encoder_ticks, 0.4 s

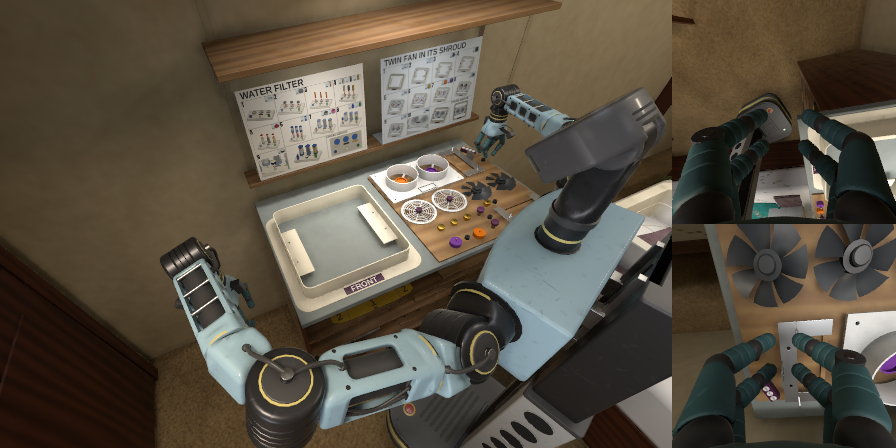R joints 75 74 -71 52 -97 92 90, 446 -632 104, 0 0 -100, 38 93 0, 15, tips 19 -16 131, 19 16 131, -19 16 131, -19 -16 131. L joints 138 68 -143 82 -64 90 -24, 455 444 179, -9 -15 -98, 86 -50 0, 33, tips 19 25 131, 19 -24 131, -19 -24 131, -19 24 131. Torso joints 648. Base. Camera 27 494 828, 54 -44 -72, -67 -74 -6
2906,2885,1245,2643,950,3090,3074,15,19,-16,131,19,16,131,-19,16,131,-19,-16,131,3620,2820,426,2986,1324,3070,1770,33,19,25,131,19,-24,131,-19,-24,131,-19,24,131,648,0,0,2048

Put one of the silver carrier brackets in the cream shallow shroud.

2907,2874,1244,2621,948,3089,3064,16,19,-16,132,19,16,131,-19,16,131,-19,-16,132,3616,2812,428,2984,1328,3067,1773,33,19,25,131,19,-24,131,-19,-24,131,-19,24,131,648,20,-40,2073
